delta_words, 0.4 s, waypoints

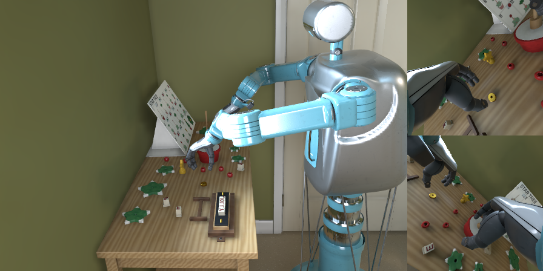R 51 581 1390, 0 100 -1, -100 0 8, 38, tips 15 11 124, 15 83 125, 6 44 74. L -49 642 1232, 1 100 0, 94 -1 -34, 48, tips 15 -16 125, 24 -78 125, 7 -79 125. Base. Camera 729, -3 38 92, 100 7 0

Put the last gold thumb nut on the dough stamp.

R right 0 open 1t500500500i500501500m500500499 L down 47 tipleft 1 close 15t500493500i500508500m500508500 B500500500
